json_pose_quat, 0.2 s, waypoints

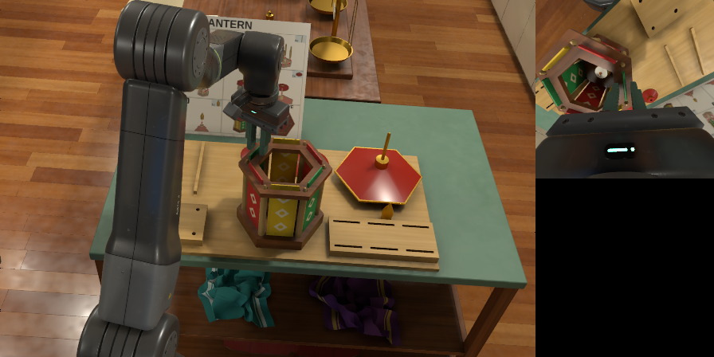R 576 94 202, 0 0 -100, 3 100 0, 20. Base. Camera -237 -355 1039, 63 32 -71, 51 -86 6
{"arm": {"position": [0.576, 0.094, 0.202], "rotation": [0.002, -0.016, -1.000, 0.001], "gripper": 0.020}, "base": [0.000, 0.000, 0.000]}

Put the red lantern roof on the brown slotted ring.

{"arm": {"position": [0.580, 0.090, 0.223], "rotation": [-0.002, -0.045, -0.999, 0.002]}}
